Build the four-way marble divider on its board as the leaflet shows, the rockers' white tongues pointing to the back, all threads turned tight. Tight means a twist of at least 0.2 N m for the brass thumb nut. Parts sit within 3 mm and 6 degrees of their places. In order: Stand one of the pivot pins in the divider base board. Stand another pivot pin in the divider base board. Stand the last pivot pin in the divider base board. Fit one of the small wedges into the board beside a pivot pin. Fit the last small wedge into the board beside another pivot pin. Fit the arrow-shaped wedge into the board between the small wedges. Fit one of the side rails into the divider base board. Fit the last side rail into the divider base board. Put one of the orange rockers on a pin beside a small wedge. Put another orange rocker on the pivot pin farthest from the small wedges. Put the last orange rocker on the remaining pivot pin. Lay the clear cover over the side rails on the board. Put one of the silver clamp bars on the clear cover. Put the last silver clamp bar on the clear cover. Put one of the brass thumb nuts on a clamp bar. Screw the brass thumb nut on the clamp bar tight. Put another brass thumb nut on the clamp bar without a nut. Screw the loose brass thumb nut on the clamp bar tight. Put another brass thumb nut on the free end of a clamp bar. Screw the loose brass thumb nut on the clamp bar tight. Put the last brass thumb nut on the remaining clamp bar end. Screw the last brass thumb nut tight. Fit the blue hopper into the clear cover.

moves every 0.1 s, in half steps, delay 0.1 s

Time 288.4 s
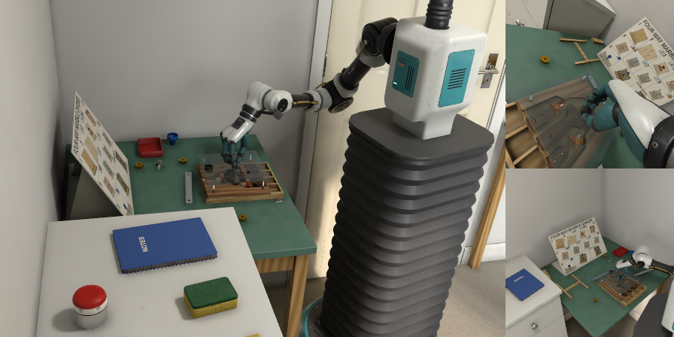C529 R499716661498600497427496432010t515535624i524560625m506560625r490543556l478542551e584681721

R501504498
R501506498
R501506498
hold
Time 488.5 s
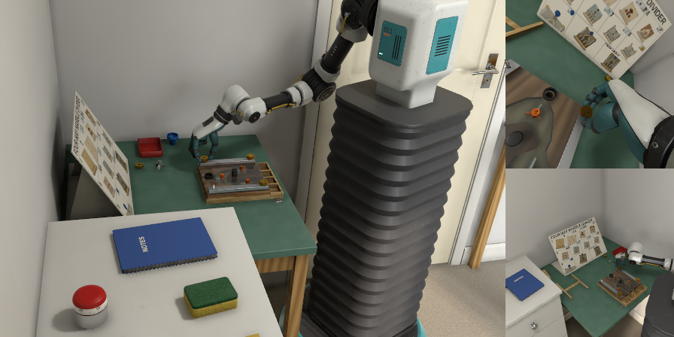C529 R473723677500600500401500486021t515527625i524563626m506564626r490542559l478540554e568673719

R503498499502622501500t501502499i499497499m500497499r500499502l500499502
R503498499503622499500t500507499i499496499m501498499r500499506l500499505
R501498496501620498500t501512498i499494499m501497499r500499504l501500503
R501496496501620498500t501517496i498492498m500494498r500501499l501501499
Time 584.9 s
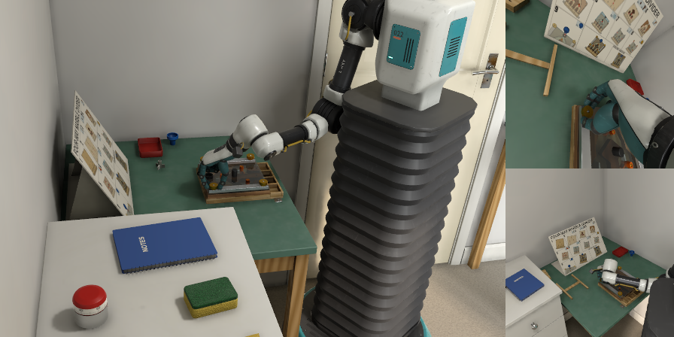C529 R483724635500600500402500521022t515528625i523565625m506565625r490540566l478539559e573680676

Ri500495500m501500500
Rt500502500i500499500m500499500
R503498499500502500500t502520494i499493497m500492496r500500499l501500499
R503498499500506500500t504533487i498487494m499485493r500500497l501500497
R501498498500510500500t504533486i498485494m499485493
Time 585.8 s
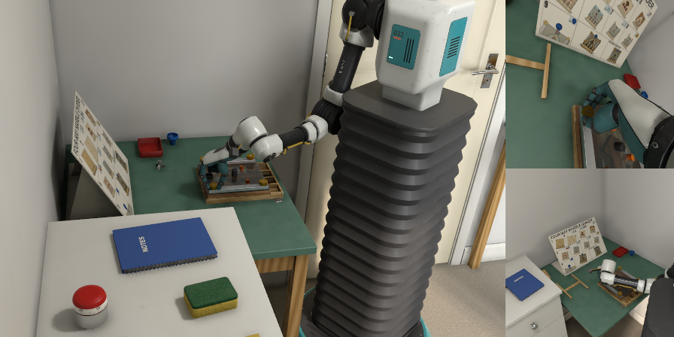C529 R483724635500600500405500533017t514530624i524560625m506564625r490540562l479539556e572679673

R501496503500548500500t509543477i496481492m499477488r500500497l500500498
R503496503500548500500l500500498
R504496506503546499500t513543477r500501498l500501498
R503496505502530501500m505482491
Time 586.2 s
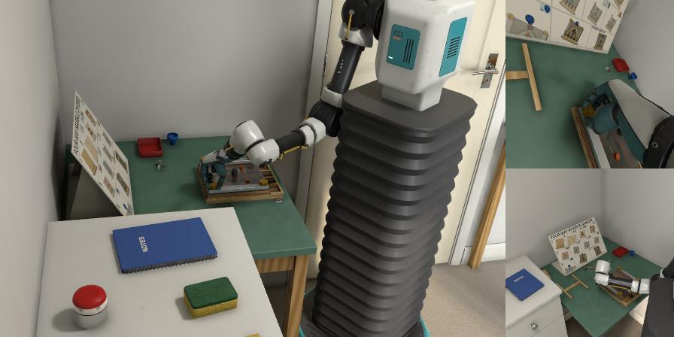C529 R483724634500600499419500559013t509532623i525559625m500560624r490540559l479540553e569678666

hold
Rt517541478i495482492m506481490r499501499l500501499
hold
hold
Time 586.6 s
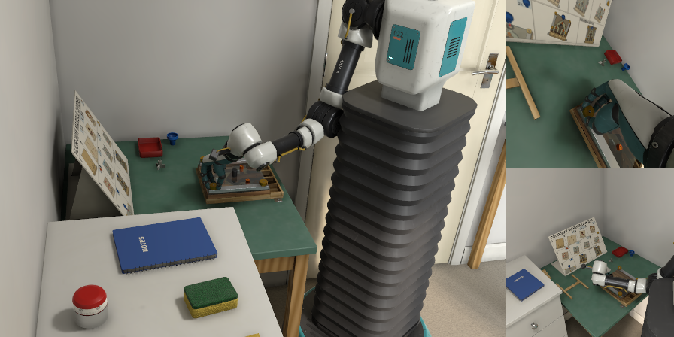C529 R482724634499600500427500569012t507532623i525558624m500561624r490541557l479541551e568677663

R504496506501524498500t518541478i496480491m503479489r500502499
R504496506501542498500
R504496506501536498500
Rt519541477i493481490
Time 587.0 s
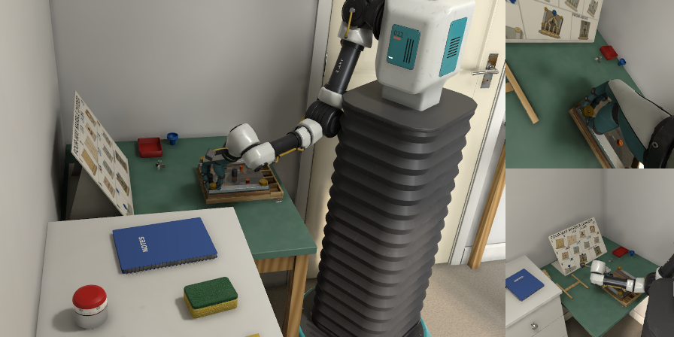C529 R483724635500600500437500578013t507532623i527558624m508563625r490543556l478541551e566676661

hold
Rt521541477i492481490m496476488
hold
R503496503500514500500t523542476i491481490m497476487
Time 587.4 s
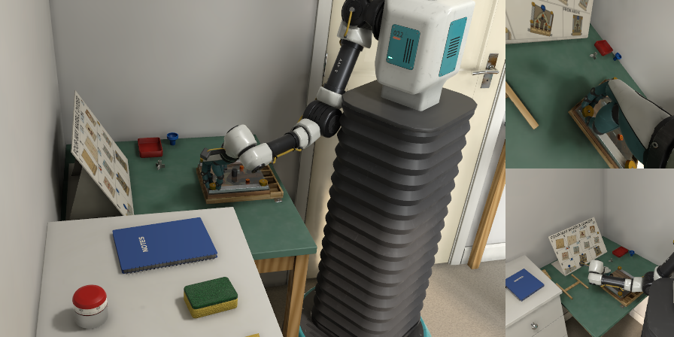C529 R483724635500600500442500581012t507533623i528556624m508563625r490543556l478541551e564675660

R499496502500534500500i489480489m502479488
R497494503500538500500t511538479i490486493m502483490
R497494503500524500500
hold
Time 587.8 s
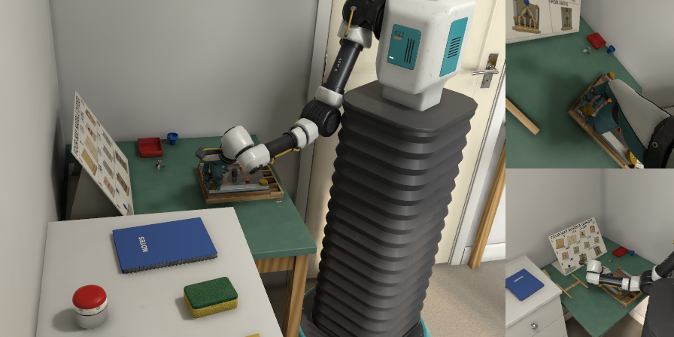C529 R483724634500600500455500589009t507535622i529558624m502561624r490543556l478541551e562674657

R497494501499502502500t514536481i492479491m499480490
hold
R492494498
Rt510528488i491484494m497486493
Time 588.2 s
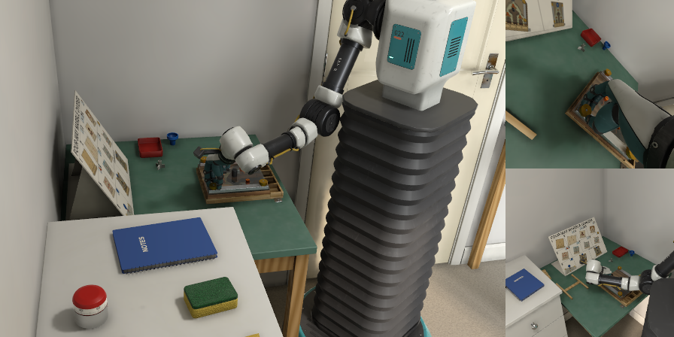C529 R484724636500600501460500592009t508535622i530560624m509559624r490543556l478541551e561673656

R493492496500490500500t505510497i497496499m498495498
R495490496498476499500t502499500i500502500m500501500
R495492496497450501500t502497500i502504500m501503500
R496492494497426501500t501496500i501506500m501505500
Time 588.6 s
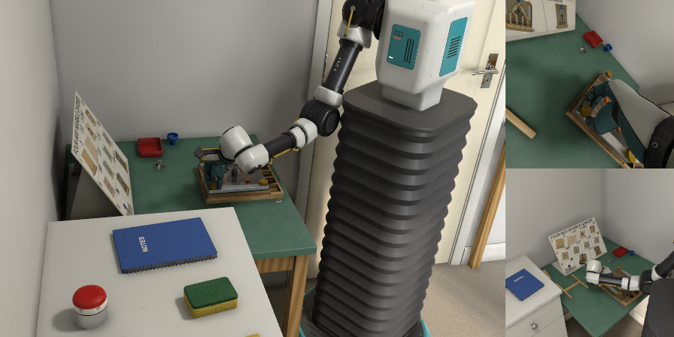C529 R484724636501600501454500589012t506533622i530560625m508560624r490543556l478541551e562674657

R496492492499412502500t505493501i498508500m500509500r500498503l500500503
R499496496499416502500t508493501i497505500m499508500r500498506l500499503
R501498498499442502500t509494502i496502501m497506501r500498506l501498506
Rt504499501i496501501m498500501r500500502l500499504
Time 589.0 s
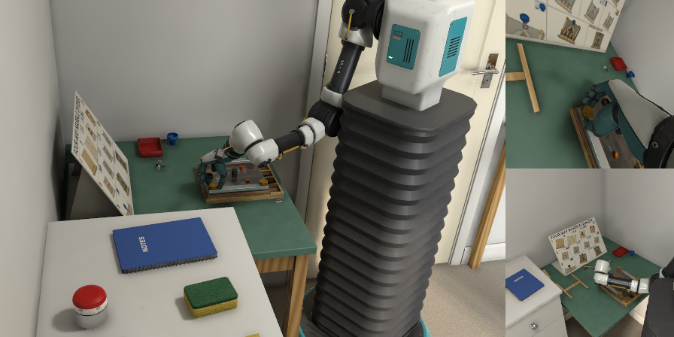C529 R482724635500600500415500553028t511525623i528568625m509569624r490541559l478541553e570678668

Rr500500502l500500503
Ri498500500r500500502l500500502
hold
R504498499t500505500i499494500m499495500r500500503l501499502
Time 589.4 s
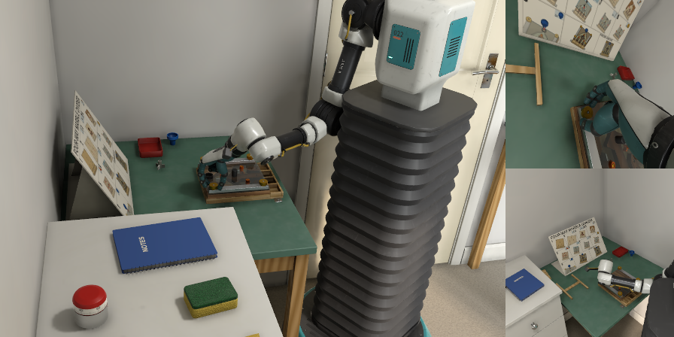C529 R482724635500600500410500544030t515524624i524569626m507569625r490541563l478540558e571679670

R505498497
R505500497i500494500m500495500
Rt500504500i500494500
Rt500507498i500495498m500496498
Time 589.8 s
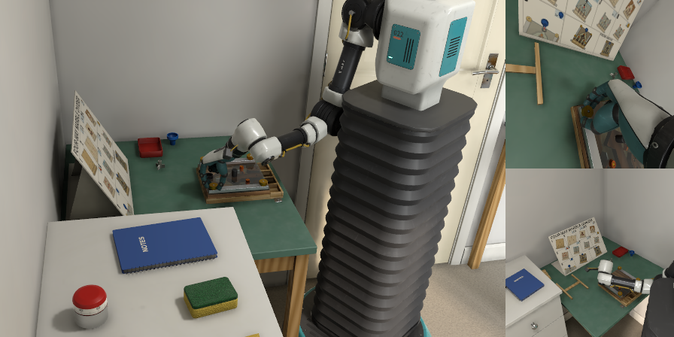C529 R483724635500600500410500544022t515528624i524564626m506566626r490541566l479539560e572679670

Rt502524491i498488495m499488494r500500498l500500498
Rt505538481i497480491m499480490r500500497
R503496499500502500500t506541479i496478491m499479490l501500497
R501496498500508500500m499478490r500500497
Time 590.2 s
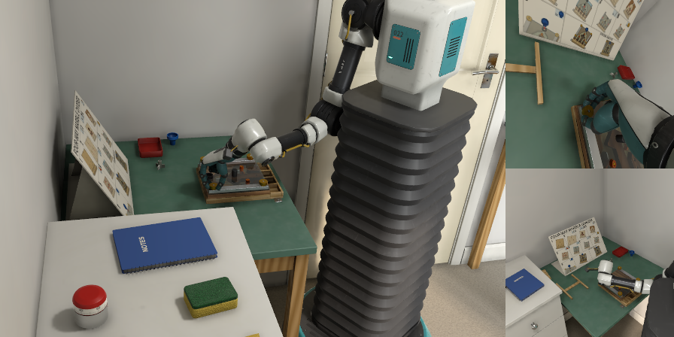C529 R483724635500600500410500544017t515531623i525562625m506564624r490541564l479539558e572679670

R501496498500514500500i495478491r500500497l501501497
R500496500500522500500
R502496501500532500500r500500497l500500498
R502496501500542500500t508540479l500500498
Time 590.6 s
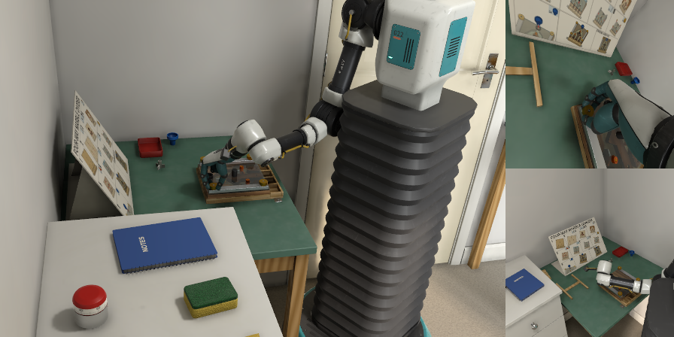C529 R483724635500600500414500551014t514532623i527559625m504563625r490541561l479540555e571679668

R501496503500548500500
R501496503502548501500r500501498l500501498
R503496503503548499500
R505496504501538498500t515540479m501478489r500501498
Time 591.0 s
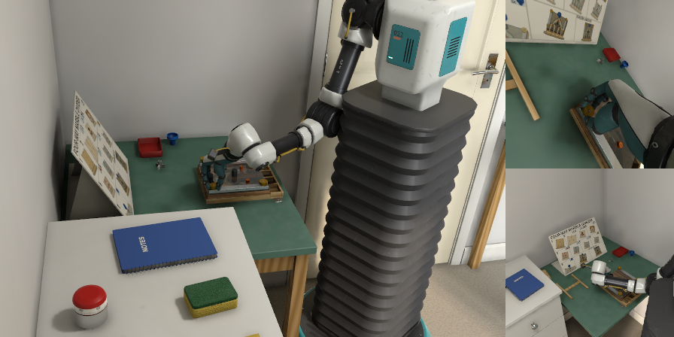C529 R483724634500600500433500574013t509532623i527557624m504563625r490541558l479540553e567676662

hold
R507496504500508500500t518540479m501476488r499501499l500501499
Rt519540478
hold
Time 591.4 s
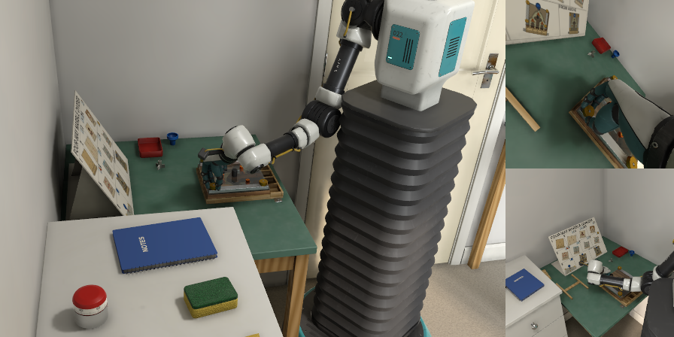C529 R482724634500600500446500584012t506533623i527556624m504564625r490542557l479541552e564675658

R507496504501504498500t520540478i493482491r500501499
R504496506501522498500
R503494505500540500500t519539478i490479489
R499494504502534501500t517538478i488476487m503482490
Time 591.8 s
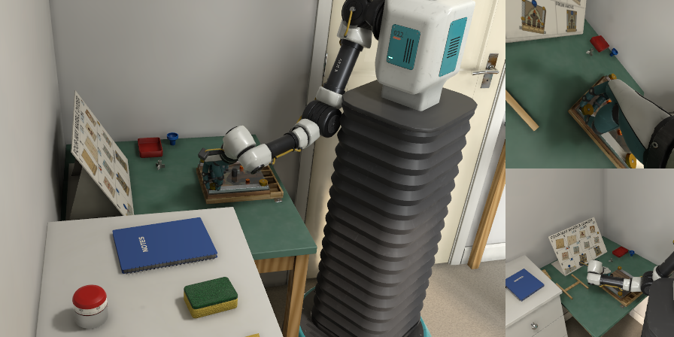C529 R484724634500600500450500587009t510535622i531557624m502560624r490543556l478541551e563674658

hold
Rt509537480i492481492m504483491
R504496508500502500500
hold
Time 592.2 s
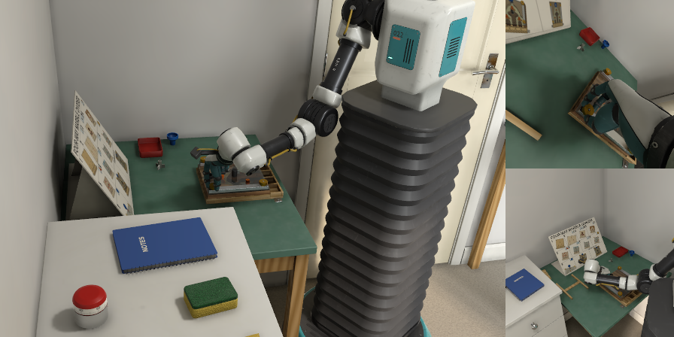C529 R483724634500600500463500593011t510534622i528560625m501561625r490543556l478541551e560673655

R500496506500514500500
R498496506501534498500t511540479i490476490m502477489
R498496506501538498500
hold
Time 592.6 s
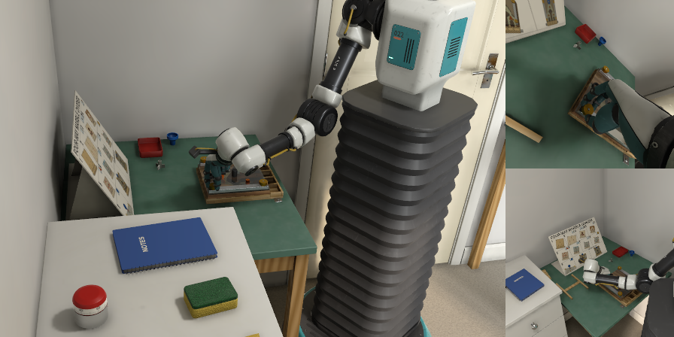C529 R483724634500600500472500596010t508536622i530559625m503562625r490543556l478541551e558671653

R500496506500508500500t514539478i489482492m502476487
R500496506
hold
R502496507500504500500t516539478i490480490
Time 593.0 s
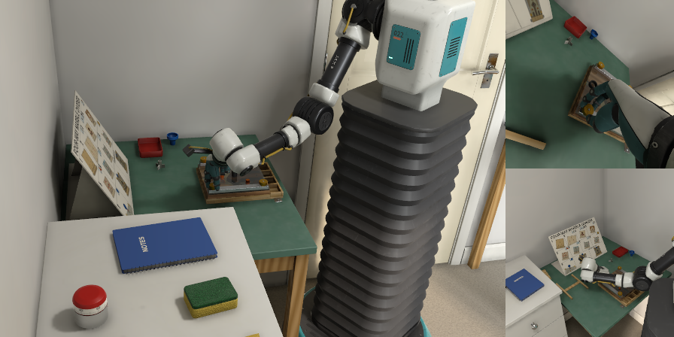C529 R483724634500600500483500598008t505537622i529557625m502563626r490543556l478541551e556669652

R502496507500522500500
R499496508500538500500
R500496506500532500500t517539477i489482491
hold
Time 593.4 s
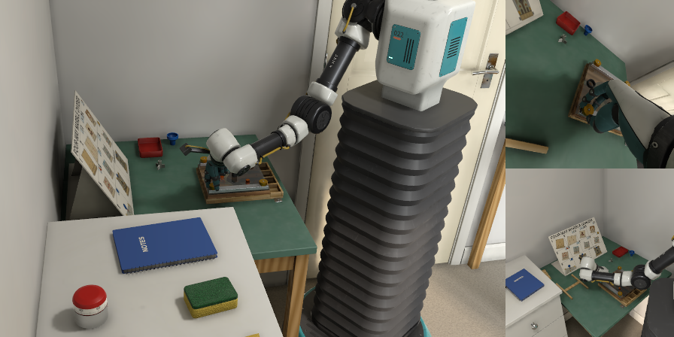C529 R483724634500600500495500600007t504537622i530555624m502562625r490543556l478541551e553667650

R502496507498504499500t520539478i490484493m502474487
hold
Rt521539478i490482491m502475487
hold
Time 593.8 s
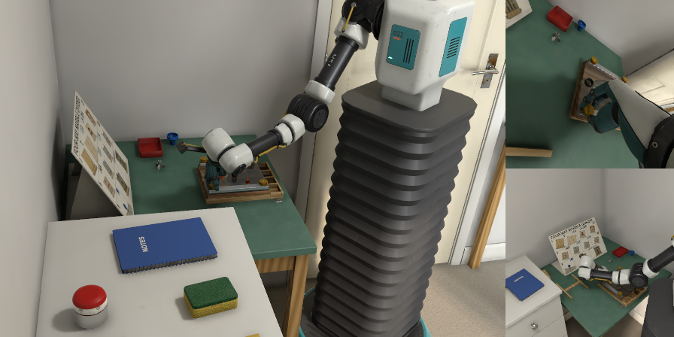C529 R482724634500600500501500600008t503537621i528556625m504565626r490543556l478541551e551666649

R506496508500496500500t512521492i494489495m501485494
R504494506500486500500t499500500i499501501m501501501
R506494506500458500500t499498500i500503501m501503501
R506496506498418499500t500497499i500505500m500505500
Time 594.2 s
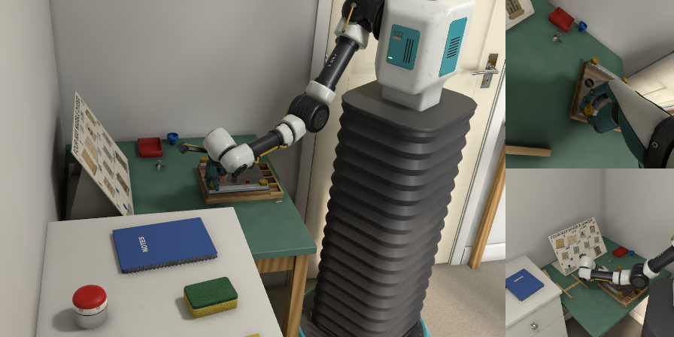C529 R482724634500600500497500600009t503536622i530556625m503565626r490543556l478541551e552667650

R505496504500388500500t504490500i499513499m501510499r500499502l500499501
R504498501500374500500t509489501i496515499m502508499r500497503l501497503
R503496499502394501500t511491502i495511499m502501499r500498506l500498505
R501496498501442503500t508498502i496502501m502495500r500499504
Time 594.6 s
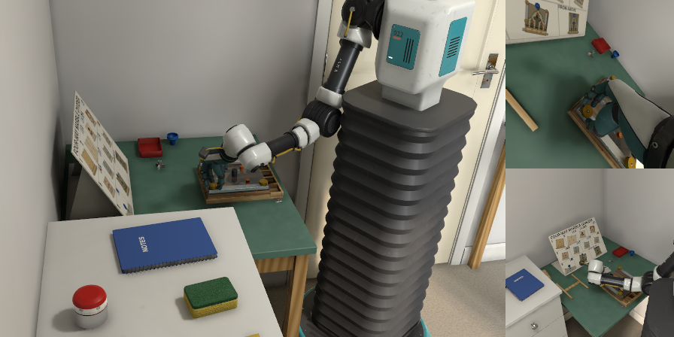C529 R483724635501600500436501577029t507526622i528568625m504574626r490541557l478540552e566676661

R499496496499480502500i498498501m501495500r500500503l500500502
Rr500500502l501501503
Ri499498500r500500502
Rr500500502l501500502
